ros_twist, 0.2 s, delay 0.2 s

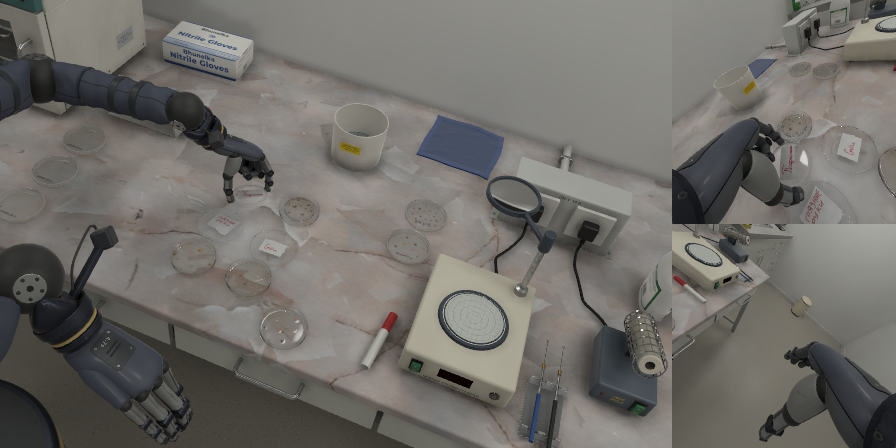R 609 41 246, 0 0 -100, 100 0 0, 96, tips 15 -12 123, 21 106 124, 4 106 125, -13 107 122, -28 104 102. L 480 607 65, 23 -19 -95, -63 -78 1, 47, tips 15 -3 125, 15 -86 125, 6 -44 71, -9 -40 63, -21 -39 57. Camera 893 -264 989, -17 67 -72, 93 36 12

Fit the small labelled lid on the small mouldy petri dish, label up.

right_twist: {linear: {x: 0.000, y: 0.000, z: 0.000}, angular: {x: 0.00, y: 0.00, z: 0.00}}
right_gripper: {position: 0.096}
right_thumb: {thumb_x: 0.000, thumb_y: 0.000, thumb_z: 0.000}
right_index: {index_x: 0.000, index_y: 0.000, index_z: 0.000}
right_middle: {middle_x: 0.000, middle_y: 0.000, middle_z: 0.000}
right_ring: {ring_x: 0.000, ring_y: 0.000, ring_z: 0.000}
right_little: {little_x: 0.000, little_y: 0.000, little_z: 0.000}
left_twist: {linear: {x: 0.068, y: 0.056, z: -0.007}, angular: {x: -0.02, y: -0.06, z: 0.08}}
left_gripper: {position: 0.032}
left_thumb: {thumb_x: 0.000, thumb_y: 0.000, thumb_z: 0.000}
left_index: {index_x: 0.000, index_y: 0.000, index_z: 0.000}
left_middle: {middle_x: 0.000, middle_y: 0.000, middle_z: 0.000}
left_ring: {ring_x: 0.000, ring_y: 0.000, ring_z: 0.000}
left_little: {little_x: 0.000, little_y: 0.000, little_z: 0.000}
